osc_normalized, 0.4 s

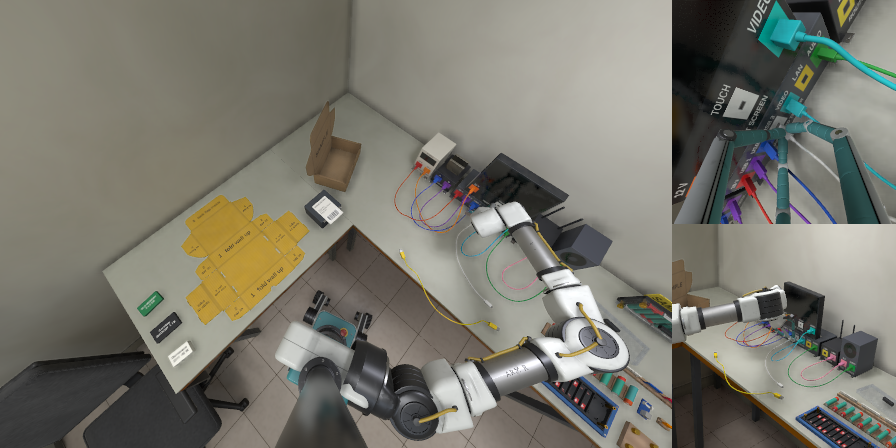R 786 -380 47, 62 -25 -74, -69 27 -67, 4, tips 0 -4 196, 11 3 198, -9 3 198. Base. Camera 160 16 932, 34 16 -93, 42 -91 -1

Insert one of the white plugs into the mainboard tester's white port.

[0.031, -0.018, -0.003, 0.000, 0.000, 0.000, 1.00, 0.000, 0.000, 0.000, -0.004, 0.008, 0.001, 0.000, 0.000, 0.000, 0.000, 0.000, 0.000]
